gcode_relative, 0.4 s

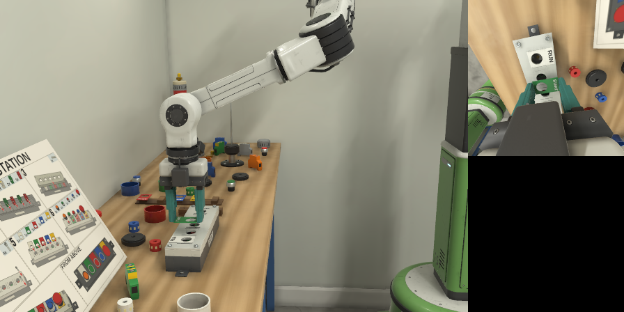R 664 459 88, 0 0 -100, 100 0 0, 50. Base. Camera 435 1451 459, 12 -97 -23, -99 -12 -3

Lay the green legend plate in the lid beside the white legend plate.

G91 G1 X0.3 Y6.3 Z-15.9 A0.0 B0.0 C0.0 S46.7
